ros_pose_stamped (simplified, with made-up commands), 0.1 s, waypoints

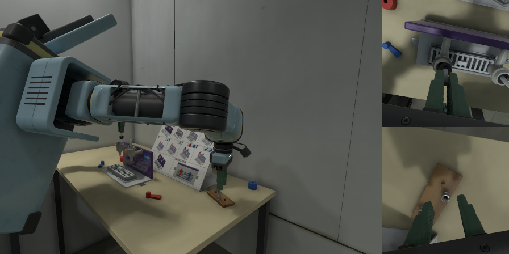R 382 -563 72, 1 1 -100, -100 5 -1, 34. L 486 -29 217, 0 1 -100, -44 -90 -1, 6. Base. Camera -307 -712 376, 92 36 -14, 37 -93 1
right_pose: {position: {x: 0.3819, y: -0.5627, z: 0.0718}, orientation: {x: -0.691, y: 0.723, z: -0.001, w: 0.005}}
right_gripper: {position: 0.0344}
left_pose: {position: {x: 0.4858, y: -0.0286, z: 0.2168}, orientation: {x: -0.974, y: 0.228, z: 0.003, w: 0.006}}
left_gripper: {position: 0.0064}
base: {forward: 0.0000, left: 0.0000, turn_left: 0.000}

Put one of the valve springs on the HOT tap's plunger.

right_pose: {position: {x: 0.3839, y: -0.5550, z: 0.0384}, orientation: {x: -0.751, y: 0.660, z: 0.001, w: 0.005}}
left_pose: {position: {x: 0.4792, y: -0.0201, z: 0.2035}, orientation: {x: -0.973, y: 0.231, z: 0.004, w: 0.004}}
left_gripper: {position: 0.0000}
base: {forward: -0.0003, left: 0.0000, turn_left: 0.000}
